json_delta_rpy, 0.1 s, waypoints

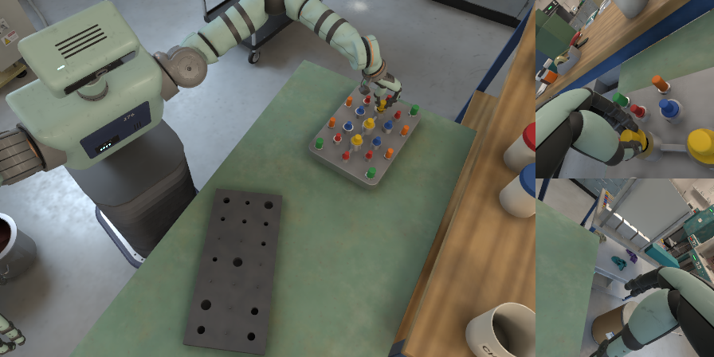R 508 -323 335, 0 0 -100, 98 -21 0, 81, tips 13 -10 103, 18 89 104, 3 90 105. L 529 626 87, 0 0 -100, -63 -77 0, 10, tips 12 -26 104, 20 -48 105, 5 -51 105. Base. Camera 845 -125 908, -37 35 -86, 68 74 1

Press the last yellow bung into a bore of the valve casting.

{"right": {"position": {"x": -0.3, "y": -0.4, "z": 0.0}, "rotation": {"roll": 0.1, "pitch": 0.3, "yaw": 0.0}, "thumb": {"thumb_x": -0.1, "thumb_y": 0.0, "thumb_z": 0.0}}, "left": {"position": {"x": -0.2, "y": -0.3, "z": -11.9}, "rotation": {"roll": 0.2, "pitch": 0.0, "yaw": -0.4}, "grip": 0.00, "thumb": {"thumb_x": -0.5, "thumb_y": -7.5, "thumb_z": -2.1}, "index": {"index_x": -0.4, "index_y": 1.6, "index_z": -0.5}, "middle": {"middle_x": -0.2, "middle_y": 6.2, "middle_z": -2.8}}, "base": {"forward": 0.2, "left": 0.2, "turn_left": -0.1}}
